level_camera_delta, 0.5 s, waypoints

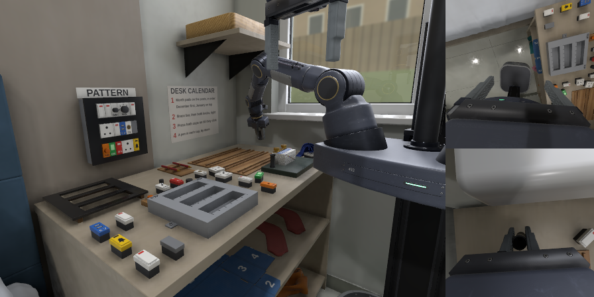R 212 239 1379, 23 93 30, 78 1 -62, 22. L 125 -54 419, 0 100 0, -54 0 84, 110. Base. Camera 1093, -1 21 98, 100 3 0

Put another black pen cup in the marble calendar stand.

R572492320499500500491 L500500500500500500500 B500500500
